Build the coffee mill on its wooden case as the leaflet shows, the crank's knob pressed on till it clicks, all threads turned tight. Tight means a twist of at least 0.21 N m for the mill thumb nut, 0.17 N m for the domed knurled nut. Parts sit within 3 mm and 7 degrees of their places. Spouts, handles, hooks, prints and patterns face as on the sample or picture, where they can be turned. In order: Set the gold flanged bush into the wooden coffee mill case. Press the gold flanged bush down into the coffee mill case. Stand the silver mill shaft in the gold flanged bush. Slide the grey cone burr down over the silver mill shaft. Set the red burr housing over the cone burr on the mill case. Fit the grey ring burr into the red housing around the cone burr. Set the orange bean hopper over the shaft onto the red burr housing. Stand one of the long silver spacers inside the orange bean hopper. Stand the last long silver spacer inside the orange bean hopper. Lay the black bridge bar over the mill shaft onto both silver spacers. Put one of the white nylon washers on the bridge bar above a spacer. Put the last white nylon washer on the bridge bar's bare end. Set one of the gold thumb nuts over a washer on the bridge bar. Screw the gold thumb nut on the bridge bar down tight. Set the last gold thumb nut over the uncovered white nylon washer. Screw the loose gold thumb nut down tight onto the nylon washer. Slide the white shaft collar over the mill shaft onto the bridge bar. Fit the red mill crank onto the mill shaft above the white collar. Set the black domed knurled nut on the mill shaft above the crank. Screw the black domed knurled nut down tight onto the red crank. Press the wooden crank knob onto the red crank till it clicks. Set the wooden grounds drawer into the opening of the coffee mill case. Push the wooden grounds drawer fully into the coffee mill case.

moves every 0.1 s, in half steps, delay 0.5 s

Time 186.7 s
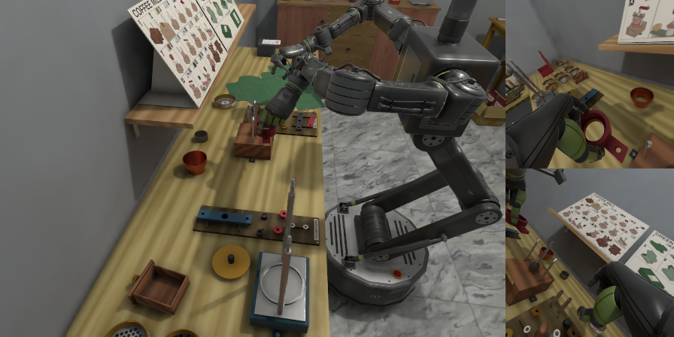C541 R528632549453587482419450469026t515518625i515575625m507543574r490540566l478539560e628584611 L512633463468594510550508586045t515494624i515414625m506455563r490458556l478458551e556577408

L471514568501508503500
L488540534
L496552505
L500548496
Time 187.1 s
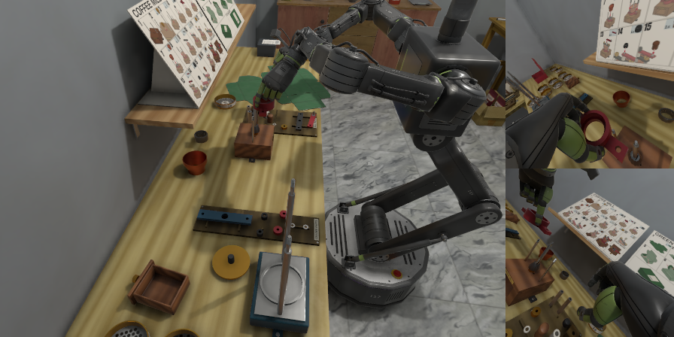C541 R528632549453587482419450469026t515518625i515575625m507543574r490540566l478539560e628584611 L509622482469594512557508582045t515494624i515414625m506455563r490458556l478458551e555572424

L501532496
L503514499
hold
Lt502478499r500499500
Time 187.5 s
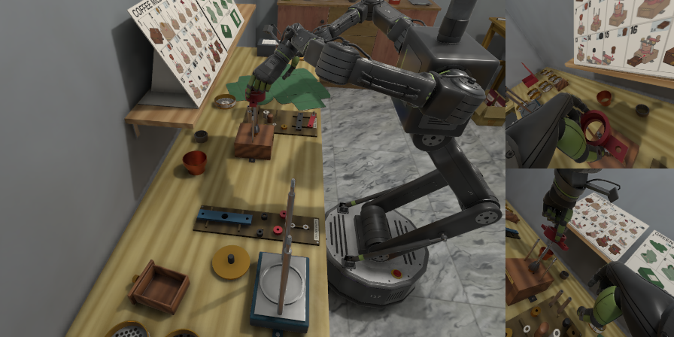C541 R528632549453587482419450469026t515518625i515575625m507543574r490540566l478539560e628584611 L503626498470594513561508579045t515494624i515414625m506455563r490458556l478458551e555576438

L503496497
L501498496
L501502496
L503506497
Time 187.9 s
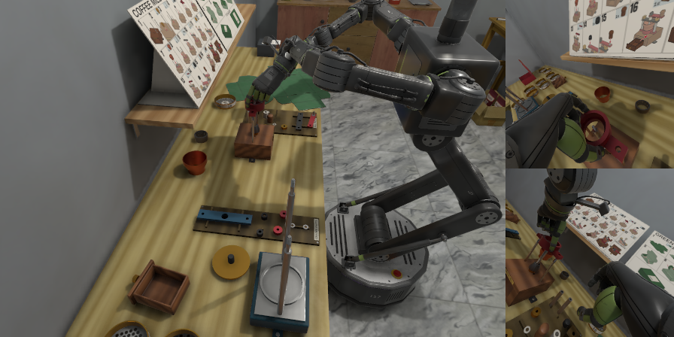C541 R528632548453587482419450469026t515518625i515575625m507543574r490540566l478539560e628584611 L503633497470594514561508579045t515494624i515414625m506455563r490458556l478458551e554580438

L503506497e501498503
L503506499
L503504499
L501504496
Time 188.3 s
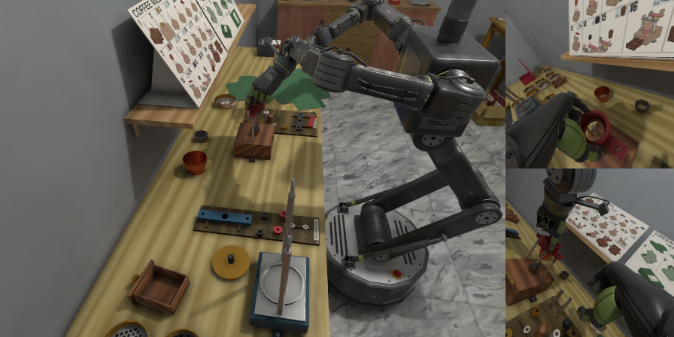C541 R528632549453587482419450469026t515518625i515575625m507543574r490540566l478539560e628584611 L503634497469594514561508579045t515494625i515414625m506455563r490457556l478458551e554580438

L501500496
hold
hold
L503514499
